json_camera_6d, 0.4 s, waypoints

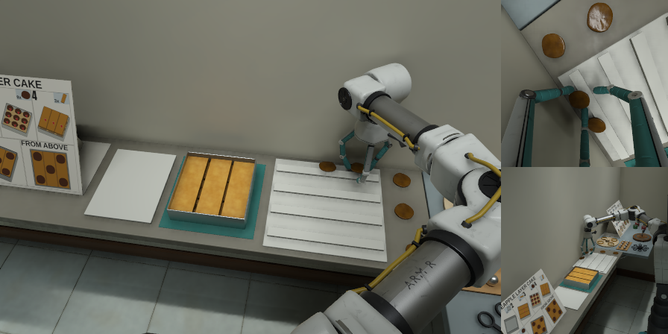R 292 11 1004, 3 62 78, -93 30 -20, 46, tips 0 -31 199, 23 14 199, -26 15 199. Base. Camera 1610, -2 -64 -77
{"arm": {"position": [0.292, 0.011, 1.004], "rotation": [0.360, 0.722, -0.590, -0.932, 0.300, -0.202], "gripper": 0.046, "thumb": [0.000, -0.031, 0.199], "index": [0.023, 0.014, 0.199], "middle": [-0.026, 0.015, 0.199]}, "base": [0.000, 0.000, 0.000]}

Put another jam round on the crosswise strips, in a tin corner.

{"arm": {"position": [0.249, -0.007, 0.977], "rotation": [0.428, 0.699, -0.574, -0.903, 0.350, -0.248], "gripper": 0.031, "thumb": [0.000, -0.028, 0.199], "index": [0.023, 0.013, 0.199], "middle": [-0.023, 0.011, 0.198]}, "base": [0.000, 0.000, 0.000]}
